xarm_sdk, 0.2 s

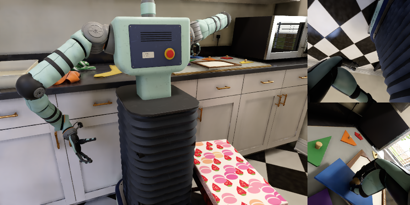R 465 -514 998, 1 -4 -100, 5 -100 4, 7, tips 12 27 104, 18 49 105, 3 45 104. L -40 306 674, -58 -81 -4, 37 -31 88, 81, tips 13 10 103, 18 -89 104, 3 -89 105. Base. Camera -840 304 1201, 87 -32 -37, -35 -94 0
right.set_servo_cartesian([465.5, -514.1, 997.9, 177.5, -0.4, 3.1])
right.set_gripper_position(77)
right.move_thumb(12.4, 27.2, 104.2)
right.move_index(17.9, 49.2, 105.4)
right.move_middle(3.4, 45.0, 104.5)
left.set_servo_cartesian([-40.2, 305.7, 673.6, 92.7, 28.8, -34.5])
left.set_gripper_position(850)
left.move_thumb(12.7, 10.3, 103.3)
left.move_index(17.8, -89.0, 104.3)
left.move_middle(3.4, -89.5, 105.3)
base.move(0.0, 0.0, 0.0)

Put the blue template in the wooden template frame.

right.set_servo_cartesian([437.6, -549.0, 997.1, 177.5, -0.3, -14.4])
right.set_gripper_position(0)
right.move_thumb(13.5, 32.6, 102.8)
right.move_index(17.2, 44.1, 103.9)
right.move_middle(3.5, 44.6, 104.4)
left.set_servo_cartesian([-40.3, 305.8, 673.5, 92.7, 28.7, -34.5])
base.move(0.3, 0.0, 0.0)
